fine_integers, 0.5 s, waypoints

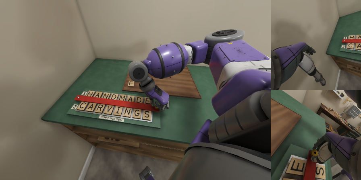R 275 -300 58, -1 0 -100, -88 -48 1, 22, tips 15 27 124, 24 64 126, 7 65 125, -10 40 66. L 445 221 247, 0 0 -100, -100 0 0, 96, tips 15 12 123, 21 -106 124, 4 -106 125, -13 -107 122. Base. Head -40 47. Camera 152 -51 449, 52 -44 -73, -64 -76 0
27456,-30001,5838,26968,-16026,-70,2228,1478,2743,12432,2409,6441,12595,655,6500,12540,-985,4017,6557,44495,22142,24711,22194,-22213,-27,9600,1501,1198,12309,2111,-10566,12424,398,-10620,12530,-1256,-10690,12154,0,0,0,-7005,8218

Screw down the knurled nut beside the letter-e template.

27496,-29958,5739,15818,-27091,-70,425,1670,3989,12115,2298,5544,12271,568,5916,12359,-984,4022,6078,44488,22151,24709,22195,-22212,-30,9600,1499,1198,12309,2112,-10565,12424,398,-10619,12530,-1257,-10691,12154,0,2,0,-7003,8218
